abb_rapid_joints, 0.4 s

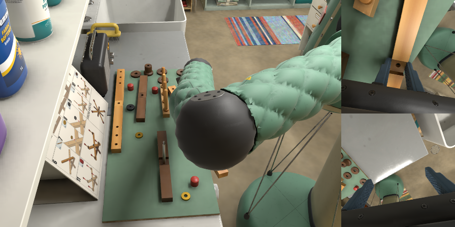R joints 110 59 -105 109 -80 88 -131, 733 -333 270, 0 0 -100, 0 -100 0, 110. L joints 101 55 -126 136 73 -67 26, 508 220 25, 0 0 -100, -84 -55 0, 30. Torso joints 700. Camera 399 1017 769, 17 -73 -66, -97 -24 1
T_ROB_R: MoveAbsJ [109.7,58.6,-105.5,109.3,-80.3,87.9,-130.9], vmax, fine, tool0;
T_ROB_R: g_MoveTo 110.0;
T_ROB_L: MoveAbsJ [100.8,54.9,-125.8,136.3,73.4,-66.9,26.0], vmax, fine, tool0;
T_ROB_L: g_MoveTo 29.7;
Set_torso [700.1];

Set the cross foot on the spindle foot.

T_ROB_L: MoveAbsJ [100.8,54.9,-125.8,136.2,73.5,-66.9,26.0], vmax, fine, tool0;
T_ROB_L: g_MoveTo 41.7;
